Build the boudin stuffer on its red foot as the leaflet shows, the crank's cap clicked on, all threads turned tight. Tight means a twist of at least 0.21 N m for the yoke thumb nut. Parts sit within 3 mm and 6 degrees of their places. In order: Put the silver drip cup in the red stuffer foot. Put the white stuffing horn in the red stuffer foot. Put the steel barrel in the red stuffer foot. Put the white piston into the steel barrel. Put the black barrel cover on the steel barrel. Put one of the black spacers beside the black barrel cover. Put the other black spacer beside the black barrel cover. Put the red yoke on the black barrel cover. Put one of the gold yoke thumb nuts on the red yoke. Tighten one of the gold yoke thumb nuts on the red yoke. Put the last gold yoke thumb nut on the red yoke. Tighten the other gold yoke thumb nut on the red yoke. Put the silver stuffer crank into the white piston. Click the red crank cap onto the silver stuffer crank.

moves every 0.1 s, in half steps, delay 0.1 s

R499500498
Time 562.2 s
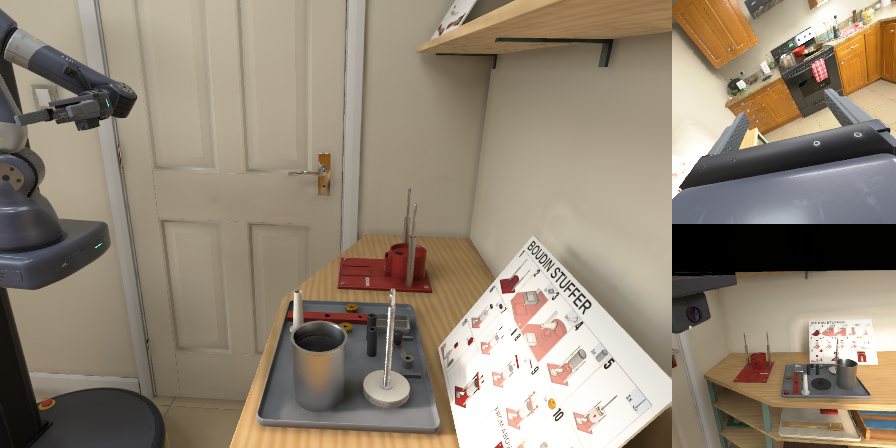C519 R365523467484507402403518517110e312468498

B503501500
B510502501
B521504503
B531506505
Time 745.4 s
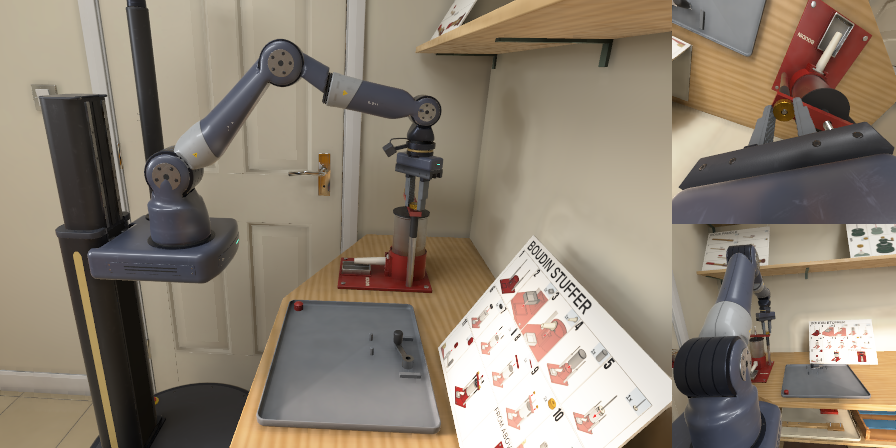C519 R556580511499600499447500585028e476497510

R502498499499620498500
R504498499499620498500
R504498499499620498500
R503498497499618498500
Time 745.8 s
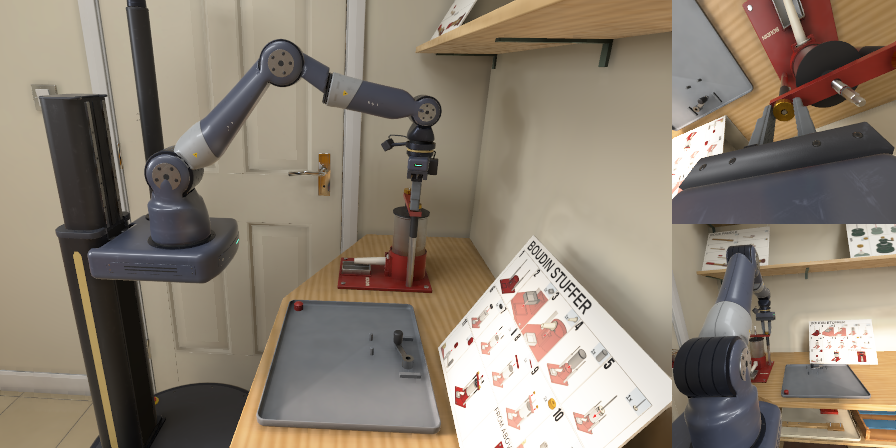C519 R556580512498600500522500597028e476497510

R501498498499620498500
R501498498498620499500
R501498498498620499500
R501498498498620501500
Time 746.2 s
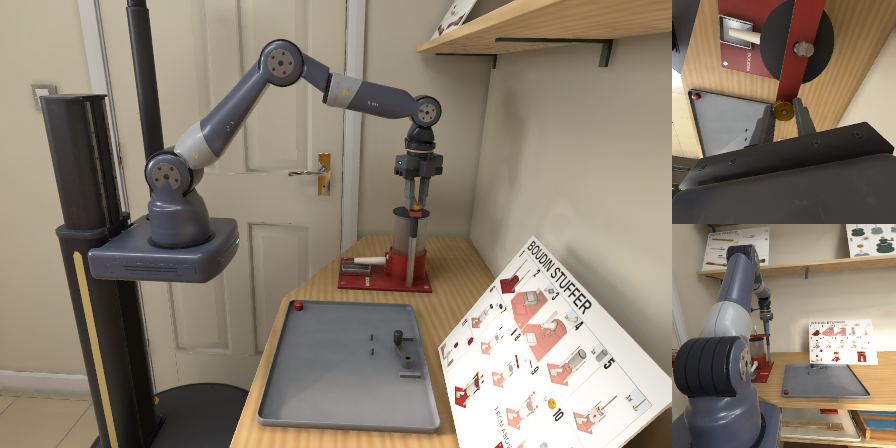C519 R556580512499600500594501534028e476497510

R501498496500622500500
R499498496500620500500
R499498496500620500500
R499498496498620501500
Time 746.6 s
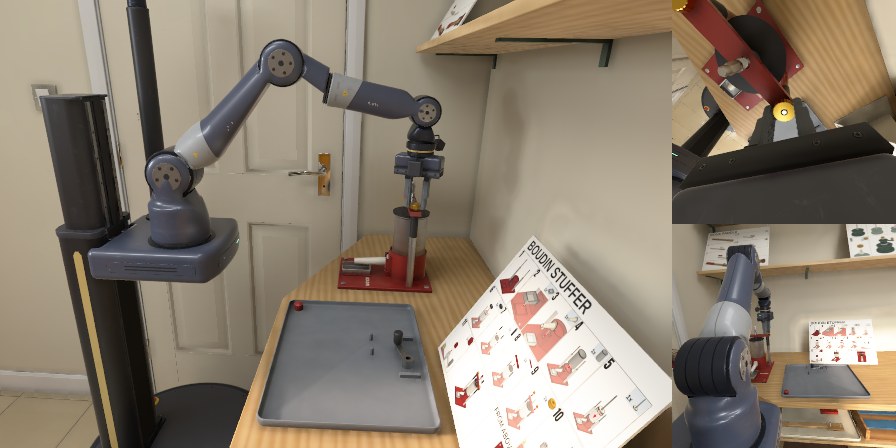C519 R557580512499600501585501447028e476497510

R499498496498610501500
R499498498500568500500
R498498499500526500500
hold
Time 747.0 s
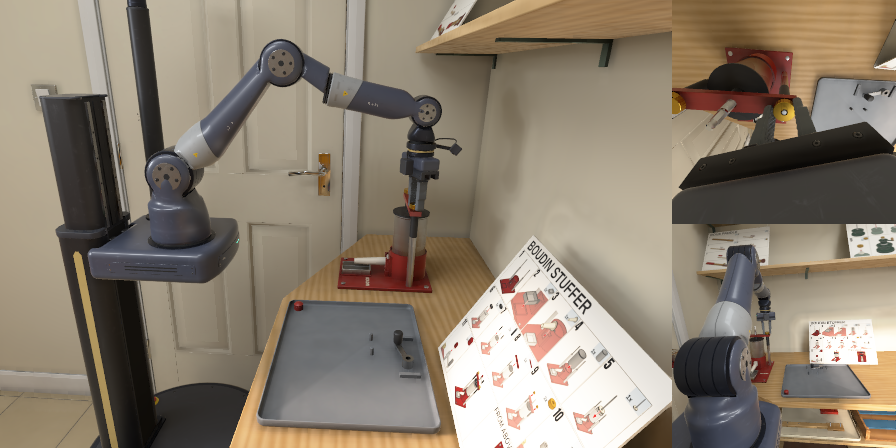C519 R557580512499600500527501404028e476497510

hold
R498498499500500500510
hold
hold
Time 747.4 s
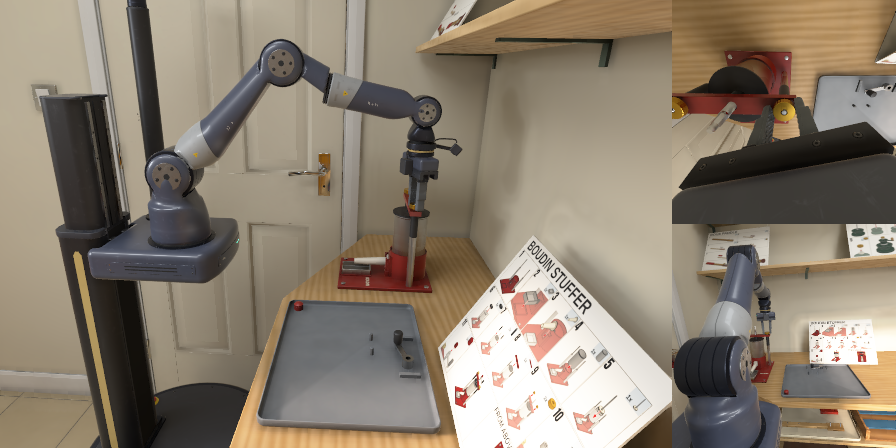C519 R557580512499600500525501403036e476497510

hold
R498498499500492500500
R498498499500450500500
R498500499500406500500
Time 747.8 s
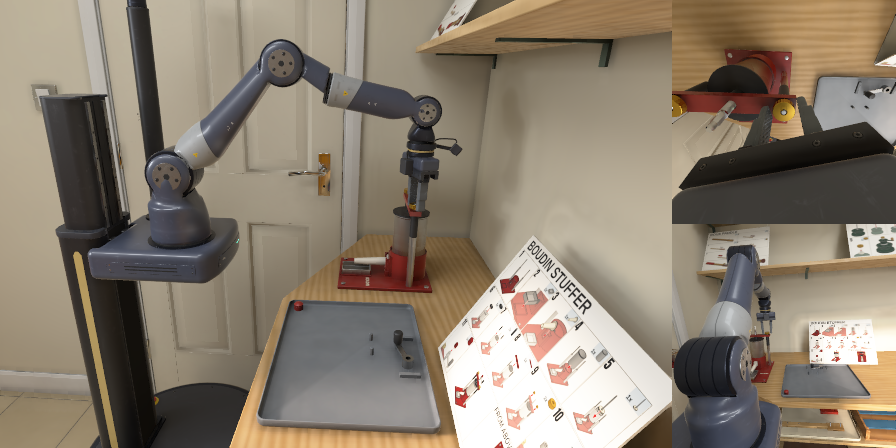C519 R557580511499600500531501405038e476497510

R498500499499384498500
R498498501501378498500
R498496501500380500500
R498498499500382500500
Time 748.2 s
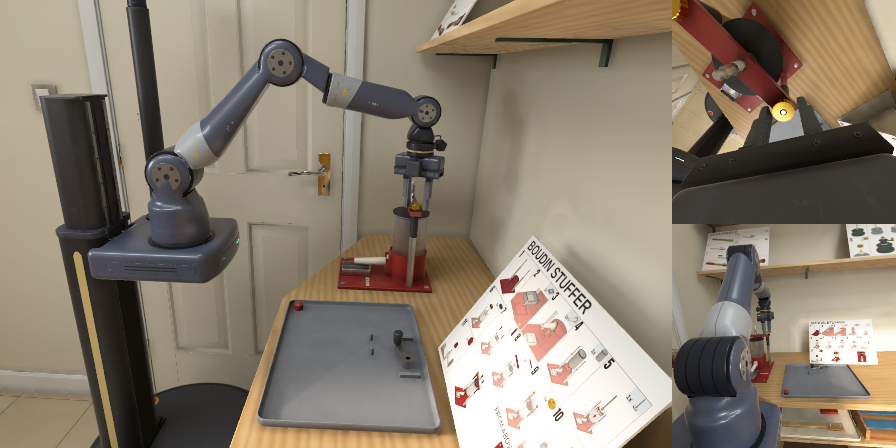C519 R557580512500600500592500462038e476496510

R498500499500382500500
R498498499500382500500
R498498499500378500500
R498498499500380500500
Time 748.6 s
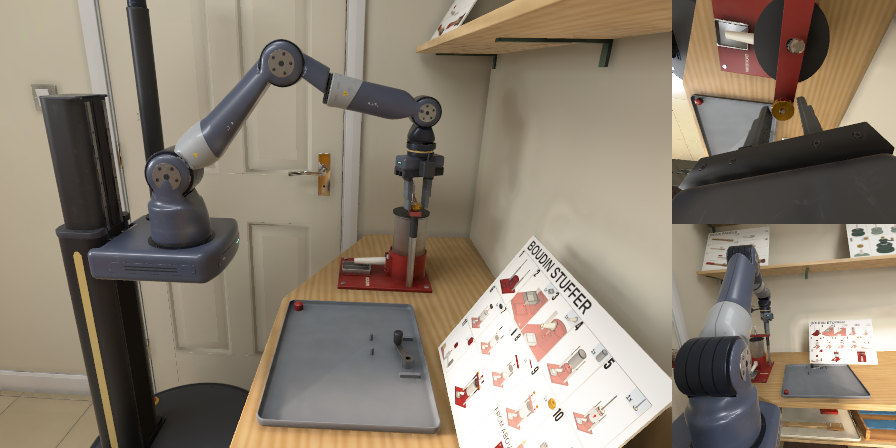C519 R557580511499600500588501548038e476497510

R498498499500382500500
R498498501500380500500
R498498499500378500500
R498498499500382500500
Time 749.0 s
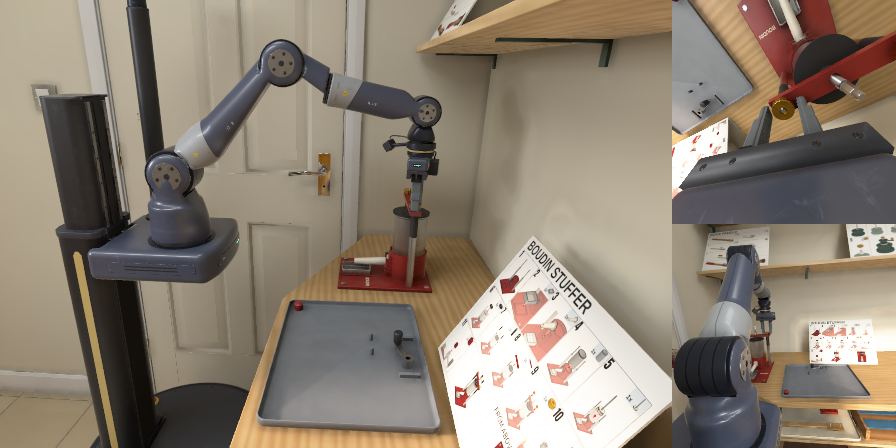C519 R557580512499600500517501598038e476497510

R498498499500382500500
R498498499500382500500
R498498499500380500500
R498498499500378500500
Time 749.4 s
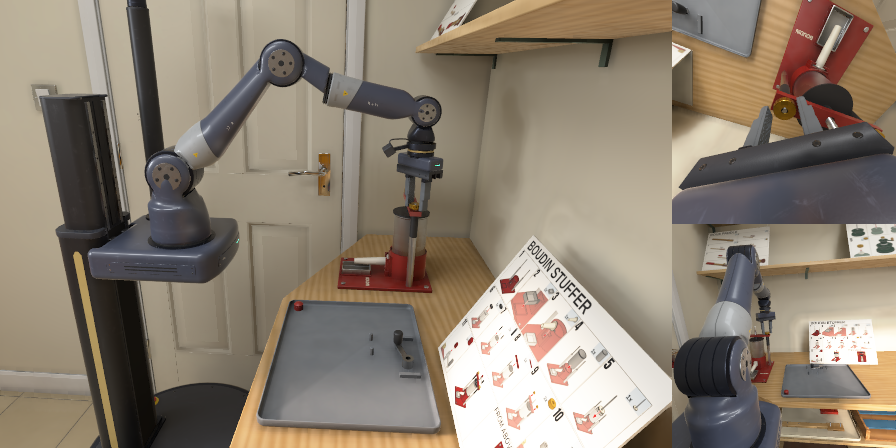C519 R557580511499600500435500576038e476497510

R498498501500380500500
R498498501500380500500
R498498499500382500500
R498498499502378499500
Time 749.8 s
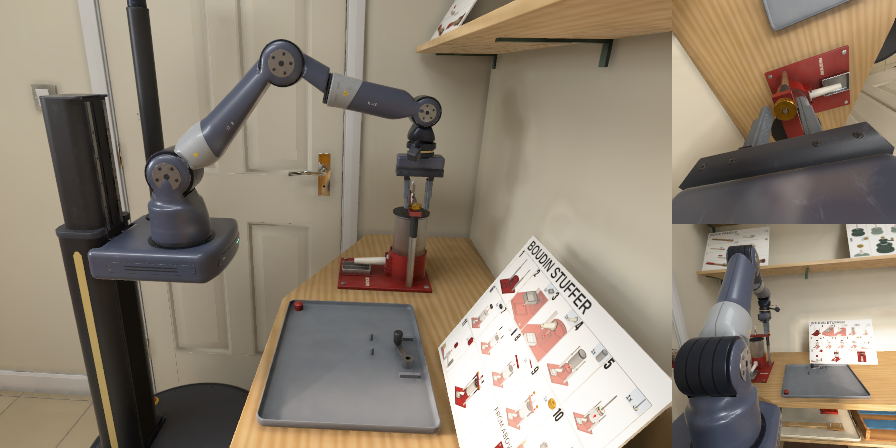C519 R557580512499600500400499495038e476497510

R498498499502382499500
R498498499500380500500
R498498499499382498500
R496498501499388498462
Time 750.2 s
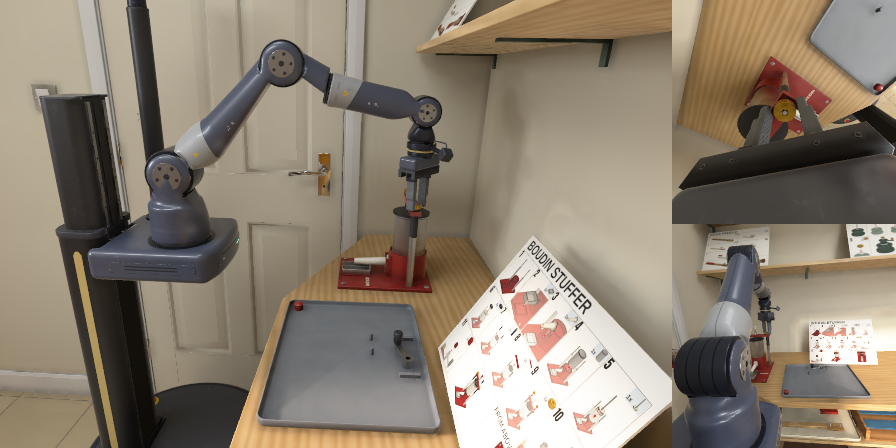C519 R557580511499600500441500420038e476497510

R496498499500428500500
hold
R499500498500496500500
R499500498500508500500
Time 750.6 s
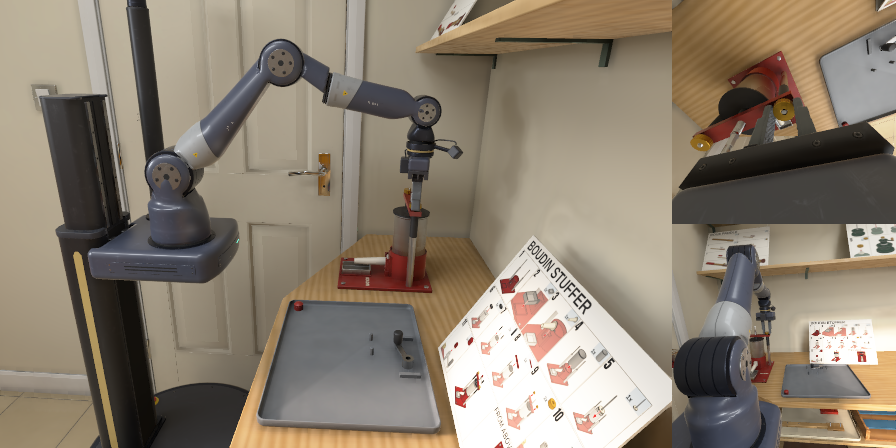C519 R557580511499600500480500402028e476496510

R499500498500550500500
R499500498500596500500
R500500500500616500500
R500500500500622500500
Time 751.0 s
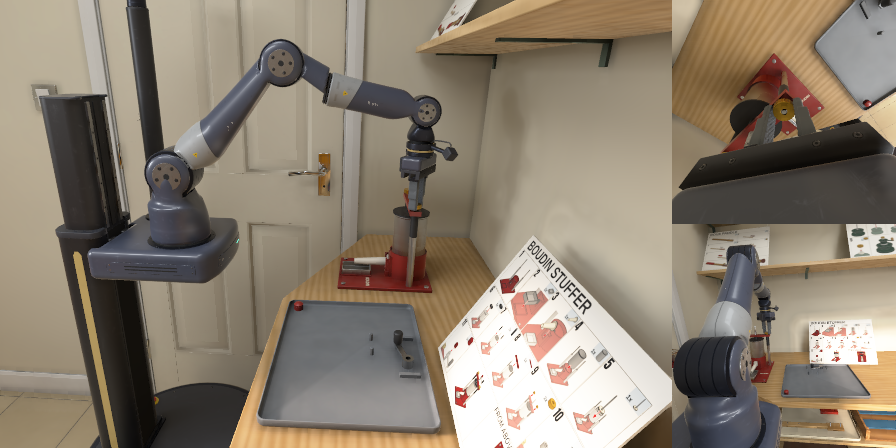C519 R557580511499600500438500422028e476497510

R500500500500620500500
R500500500500622500500
R500500500500624500500
R500500500498624501500
